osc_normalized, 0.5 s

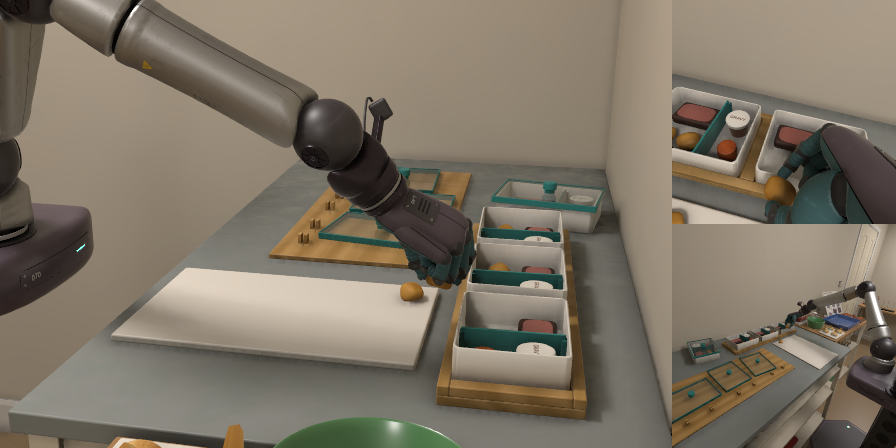R 690 -23 945, 1 46 -89, 99 -10 -5, 13, tips 15 27 124, 15 66 126, 7 44 67, -10 41 60, -21 40 54. Base. Camera 792 -1044 1322, -21 93 -30, 98 22 0

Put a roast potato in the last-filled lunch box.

[0.192, 0.035, -0.001, 0.009, -0.091, 0.580, 1.00, 0.000, 0.000, 0.000, 0.000, 0.000, 0.000, 0.000, 0.000, 0.000, 0.000, 0.000, 0.000, 0.000, 0.000, 0.000, 0.000, 0.000, 0.000]
